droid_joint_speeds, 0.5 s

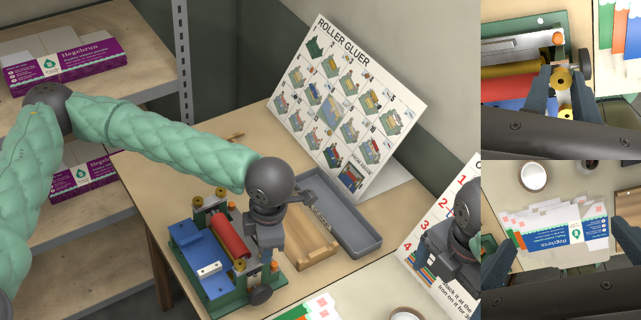R joints 98 28 -85 100 -82 97 -107, 752 2 303, 0 0 -100, 0 -100 0, 110. L joints 73 65 -72 128 85 -96 40, 603 297 142, 0 -1 -100, -37 -93 1, 24. Torso joints 625. Base. Camera 226 -247 1103, 35 59 -73, 87 -49 1

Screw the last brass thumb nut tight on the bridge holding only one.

[0.00, 0.00, 0.00, 0.00, 0.00, 0.00, 0.00, 0.00, 0.03, 0.00, -0.03, 0.01, -0.01, 0.01, -2.08, 1.00, 0.000, 0.000, 0.000, 0.000]
